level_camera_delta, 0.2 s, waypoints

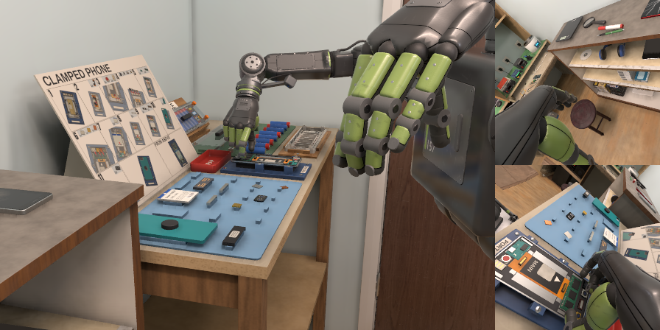R 3 352 1247, 1 100 0, -26 0 -97, 36, tips 15 12 112, 15 82 113, 6 44 74, -10 40 66, -22 39 59. L 127 111 429, 0 100 -1, 81 1 59, 96, tips 15 12 123, 21 -106 124, 4 -106 125, -13 -107 122, -28 -104 102. Base. Camera 388, 0 29 96, 100 -1 0

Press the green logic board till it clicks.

R501503500500500500495t501505495i501494495m500500500r500501500l500500500 L500500500 B500500500
